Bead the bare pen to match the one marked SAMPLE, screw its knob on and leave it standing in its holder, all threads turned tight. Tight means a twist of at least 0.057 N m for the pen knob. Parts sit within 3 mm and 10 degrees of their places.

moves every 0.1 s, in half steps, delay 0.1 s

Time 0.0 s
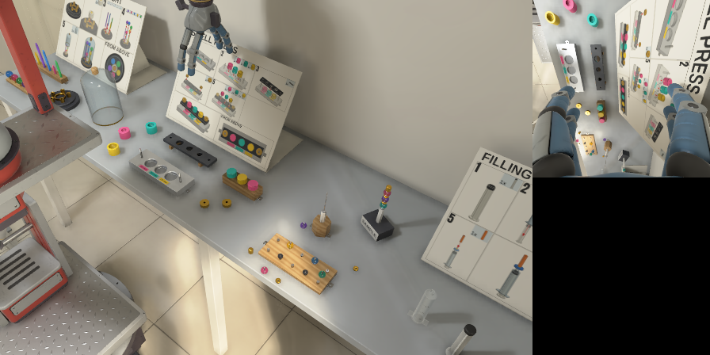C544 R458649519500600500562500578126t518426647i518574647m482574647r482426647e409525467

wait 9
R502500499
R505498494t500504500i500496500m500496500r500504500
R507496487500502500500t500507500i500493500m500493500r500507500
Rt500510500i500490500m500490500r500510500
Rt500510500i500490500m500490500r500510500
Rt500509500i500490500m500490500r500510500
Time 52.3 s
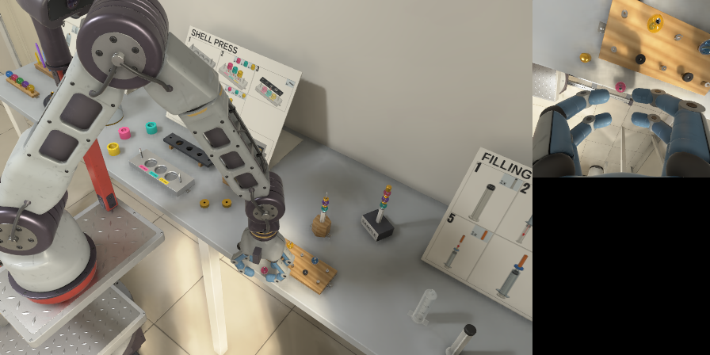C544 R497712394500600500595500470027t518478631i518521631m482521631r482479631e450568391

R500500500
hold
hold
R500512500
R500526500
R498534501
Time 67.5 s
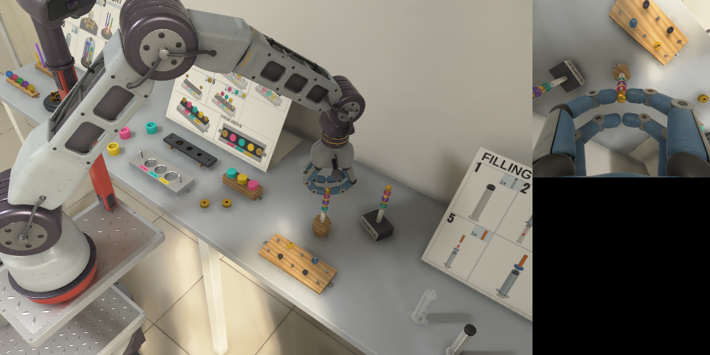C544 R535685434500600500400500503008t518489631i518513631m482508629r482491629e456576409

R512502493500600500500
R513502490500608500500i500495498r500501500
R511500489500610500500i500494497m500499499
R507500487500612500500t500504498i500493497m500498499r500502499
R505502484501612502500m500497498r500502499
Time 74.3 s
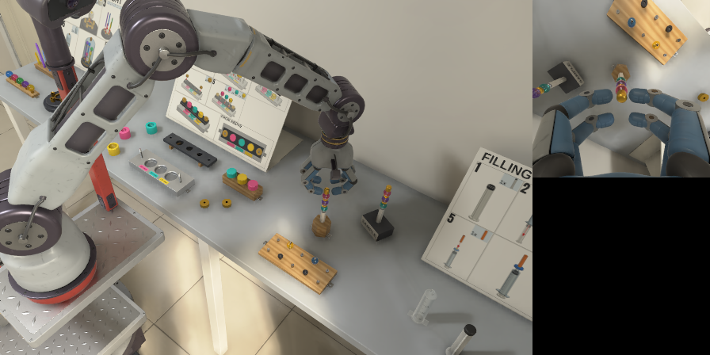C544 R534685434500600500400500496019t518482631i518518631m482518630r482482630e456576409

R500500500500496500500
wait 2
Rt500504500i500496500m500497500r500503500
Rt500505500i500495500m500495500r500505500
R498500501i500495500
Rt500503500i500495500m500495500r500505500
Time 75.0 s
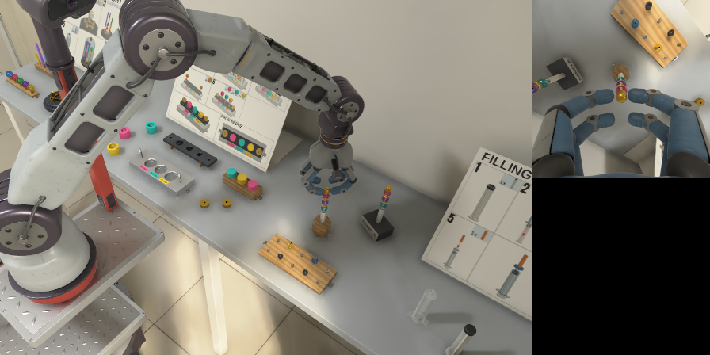C544 R534685434500600500400500494012t518486631i518514631m482515631r482485630e456576409

R500500500500502500500t500498500i500499500m500498500r500502500
R503500500500506500500t500506496i500489493m500490494r500510494
R504500499500522500500t500513490i500479485m500481486r500519486
R507500499500546500500t500517488i500476482m500478483r500522483
R512498499500576500500t500514491i500479486m500485490r500515490
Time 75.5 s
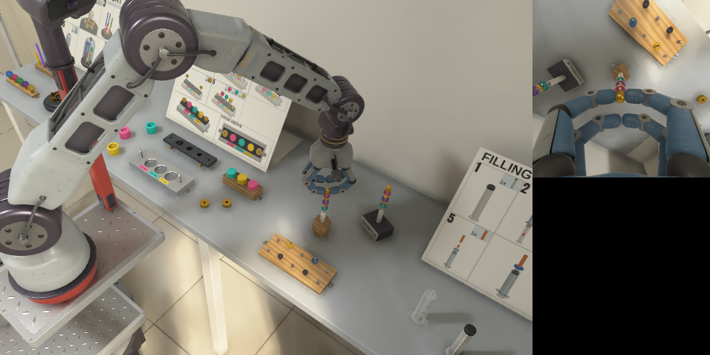C544 R534685434500600500400500501008t518487630i518511630m482506626r482494626e456576409

R515500496500598500500t500514492m500485492r500514492
R515500491500608500500t500513493i500481489m500488494r500512494
R513500487500610500500t500511494i500483490m500490495r500510495
R509500485500610500500t500509495i500485492m500492496r500508496
R507500482500612500500t500507495i500487493m500495497r500505497
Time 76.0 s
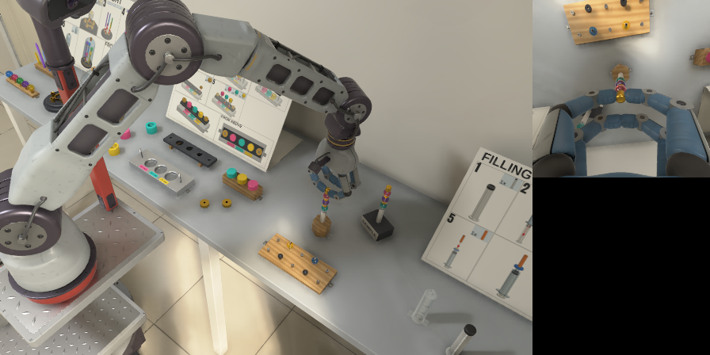C544 R538685432500600500445500584007t518488630i518512630m482505627r482494627e459578408

R505500481500612500500t500506497i500490495m500497498r500503499
R502500483500610500500t500505497i500491496m500498499r500502499
R498500484500610500500t500504498i500492497m500499500r500501500
R492500483500612500500i500493497
R489502486500612500500t500504498m500499500r500501500
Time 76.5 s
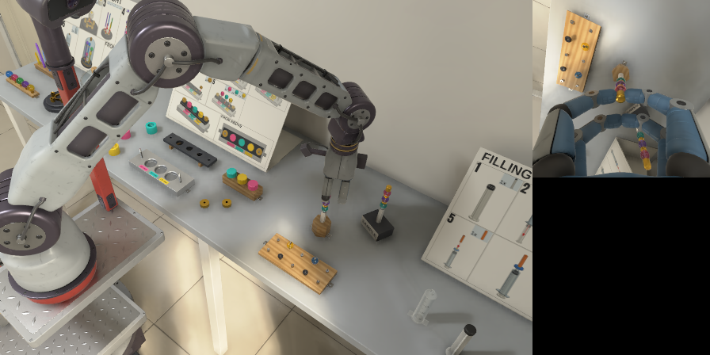C544 R539685427500600500544500590008t518488631i518512631m482506628r482493628e458577406

R489502489500610500500t500503498i500494497
R487500490500610500500m500500499r500500499
R484500492500612500500
R483500498500612500500
R481500502501610502500t500505497i500493496m500498499r500502499
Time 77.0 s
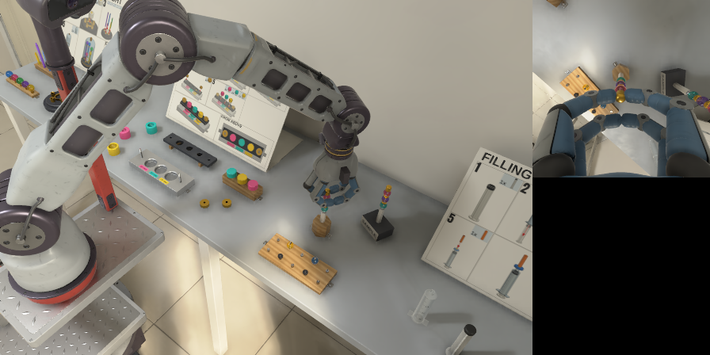C544 R535685425500600500598500518008t518487631i518512631m482507628r482493628e456575405

R484500505500610500500i500492496m500497499r500503499
R486500508500612500500t500506497i500491496r500504499
R487500513500612500500
R490500513500610500500
R492500516500610500500
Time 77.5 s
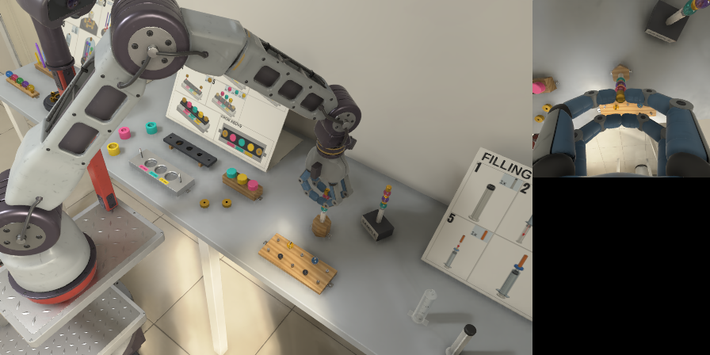C544 R531685426500600500566500424008t518488630i518511631m482507628r482494628e454573405

R495500516502612499500t500504497i500493496m500498499r500501499
R498500517500612500500m500499499
R502500516501610502500t500504498i500494497
R505500516500610500500t500504498r500501500
R508500514500608500500t500505497i500493497r500501499
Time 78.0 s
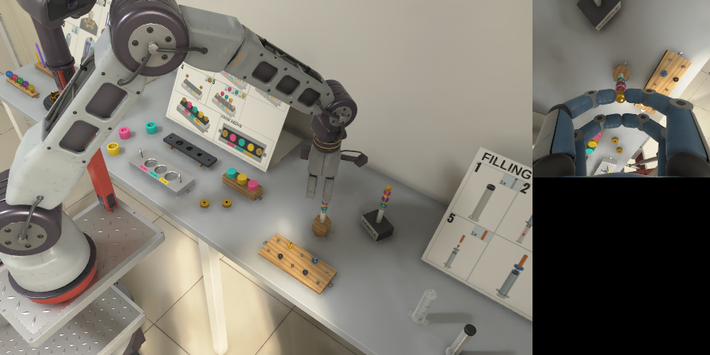C544 R530685431500600500469500405008t518487630i518511631m482507628r482493628e454573407

R510500513500588500500m500498499
R508500507500564500500r500502499
R502500503500534500500
R503500500500512500500
Rt500504498i500495497m500499500r500500501
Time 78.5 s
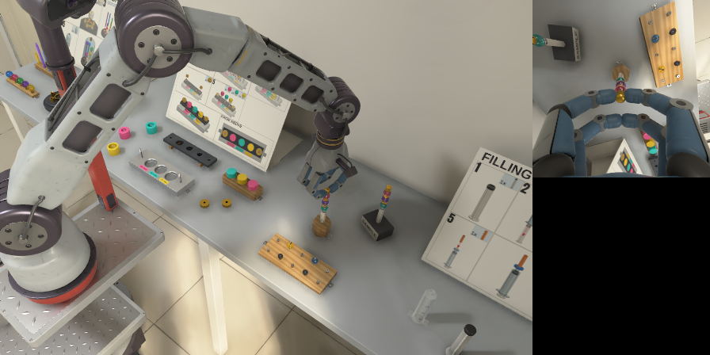C544 R532685433500600500415500448008t518487630i518511631m482507628r482493628e455575409

R500500500t500502499i500497499m500502501r500498501
Rm500501501
Rt500501500i500499500m500500499r500500499
Rt500500499i500499500m500499499r500501499
Rt500499499i500500499m500500499
R500500500500494500500i500501500m500501500r500499500
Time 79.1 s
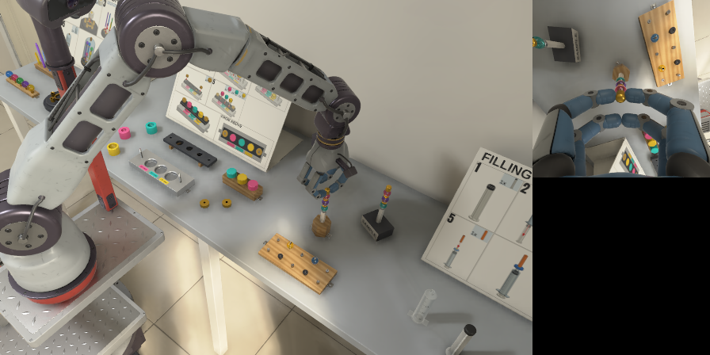C544 R532685433500600500415500448010t518486631i518512631m482507628r482492628e455575409

R498500497500476500500t500499500m500502500
R494500495500454500500t500497500i500503500m500503500r500497500
R491500492500424500500t500494500i500506499m500507501r500493501
R491500489500402500500t500496500i500505499m500508501r500492501
R493500485500392500500t500499500i500503500m500507502r500493502
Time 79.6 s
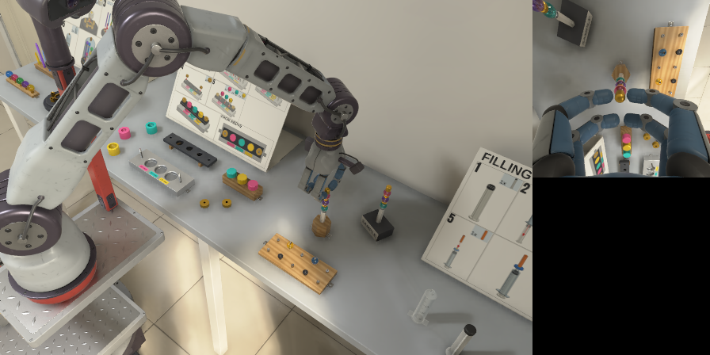C544 R531685432500600500445500417019t518482630i518516631m482512629r482488629e454574408

R497500482500388500500
R499500483500388500500
R502500483500390500500
R505500484500390500500
R509500485500388500500
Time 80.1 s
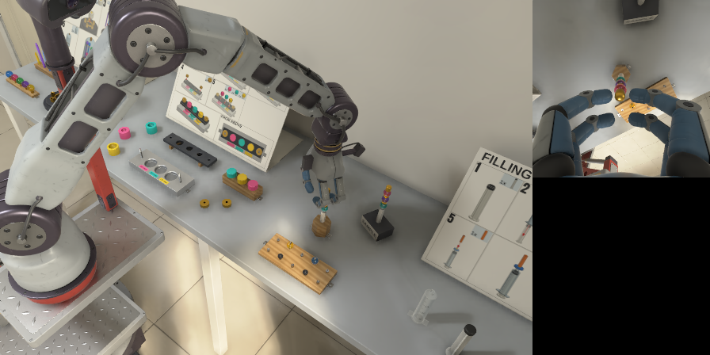C544 R530685427500600500543500410020t518482630i518518631m482517630r482483630e453573406

R513500487500388500500
R515502491500390500500
R516500495500390500500
R516500498500388500500
R516500501500388500500
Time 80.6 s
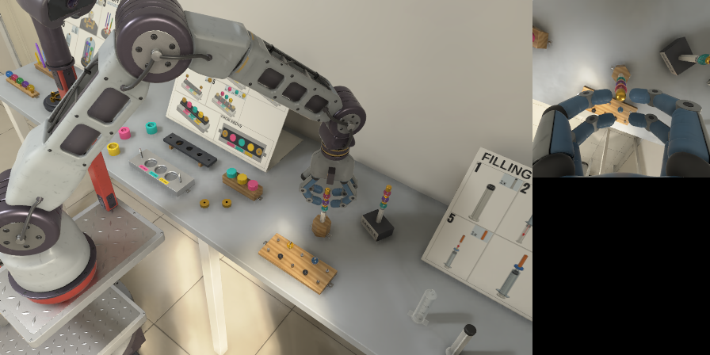C544 R534685425500600500600500491020t518482630i518518631m482517630r482483630e455575405

R518500504500390500500
R516500508500390500500
R513500510500388500500
R510500513499388498500
R507500515499388498500
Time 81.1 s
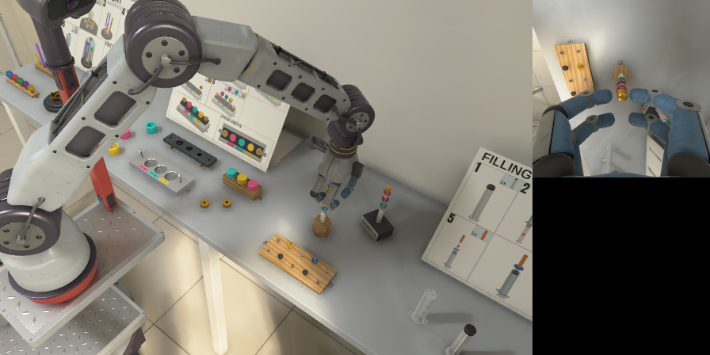C544 R538685427500600500558500581020t518482630i518518631m482517630r482483630e458577406

R505500516500390500500
R502500519500390500500
R496500518500388500500
R493500518500388500500
R493500513500390500500
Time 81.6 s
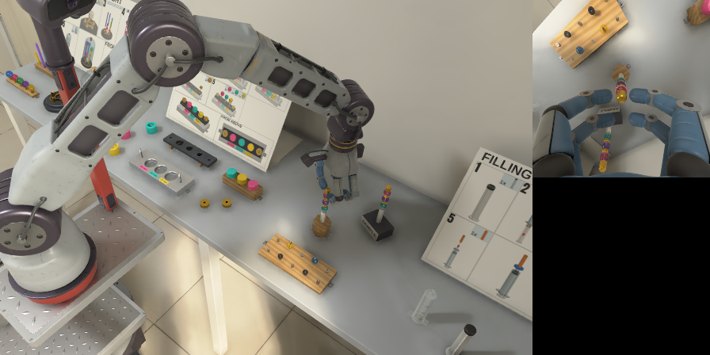C544 R538685432500600500450500587020t518482630i518518631m482517630r482483630e459578408

R489500511500390500500
R485500509500388500500
R485500507500392500500
R488500504500414500500
R491500502500440500500
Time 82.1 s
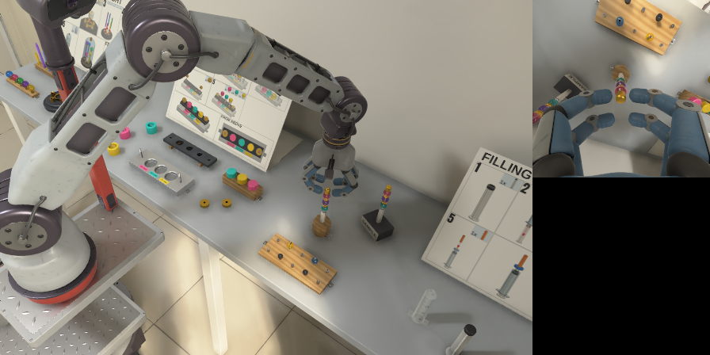C544 R535685434500600500401500515020t518482630i518518631m482517630r482483630e457577409

R494500499500468500500
R497500500500486500500
R500500500
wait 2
R501500502t500505500i500496499m500497500r500503500
Rt500506500i500495500m500496500r500505500
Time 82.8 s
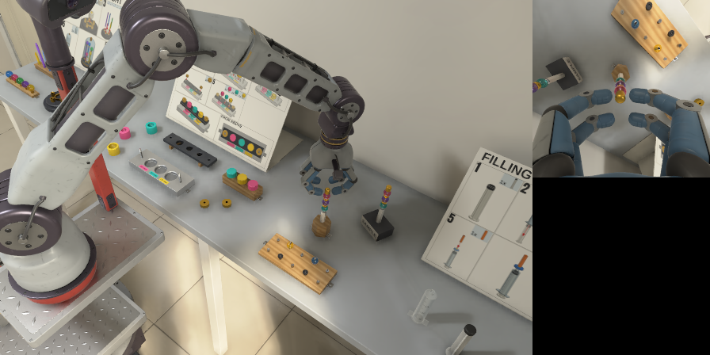C544 R534685434499600500400500493020t518482630i518518631m482517630r482483630e456576409

R500500503i500495500m500496500
Rt500504500i500495500m500496500r500505500
R500500500500502500500t500498500i500499500m500498500r500501500
R502500499500506500500t500505496i500489494m500491495r500509495
R504500499500522500500t500511491i500481487m500483488r500517488
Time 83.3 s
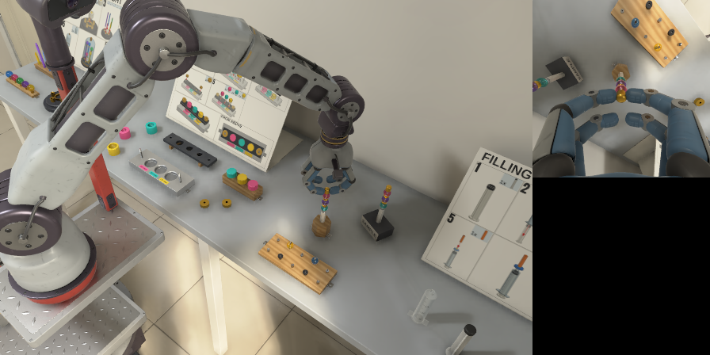C544 R534685434500600500400500494011t518487631i518513631m482512630r482489630e456576409

R507500499500546500500t500515490i500478484m500480486r500520485
R512500499500576500500t500513492i500481487m500487491r500513491
R514500495500598500500t500514492i500480487m500486492r500514492
R515500491500608500500t500513493i500481489m500487494r500513493
R513500487500610500500t500511494i500483490m500489495r500511494
